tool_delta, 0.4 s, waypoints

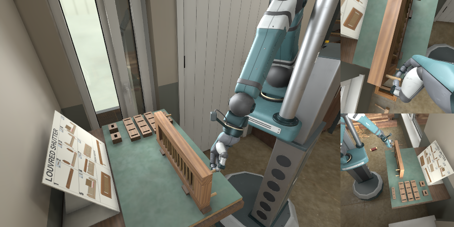R 126 482 389, -24 50 -83, -19 81 55, 0, tips 17 35 106, 19 55 108, 7 44 63. Base. Camera 649, -3 53 85, 100 5 0

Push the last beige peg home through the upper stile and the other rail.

R500500500500500500512t500493500i499510499m500498507
